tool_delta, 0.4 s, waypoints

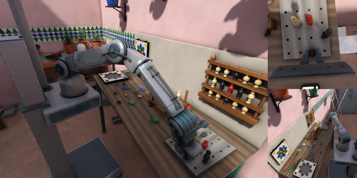R 231 518 375, 30 94 16, 46 0 -89, 21. Base. Camera 564, 0 48 88, 100 -1 0

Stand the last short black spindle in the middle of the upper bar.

R528467458500500500479 B500500500
